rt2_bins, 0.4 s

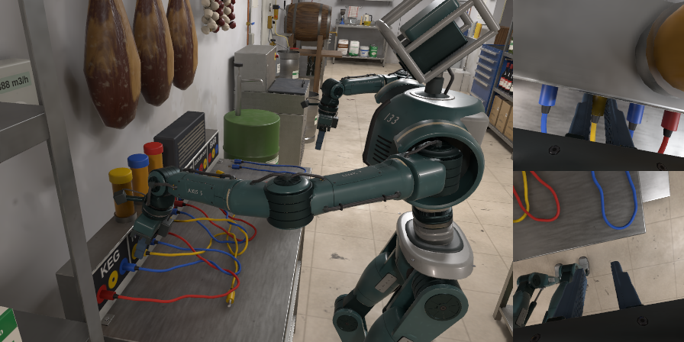R 289 -376 140, 14 1 -99, 0 -100 -1, 32. L 677 274 66, 36 0 -93, 0 -100 0, 16. Base. Camera 272 1003 647, 16 -90 -42, -98 -19 3

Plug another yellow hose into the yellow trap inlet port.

0 128 128 128 128 128 128 180 126 128 128 128 129 128 180 128 128 128
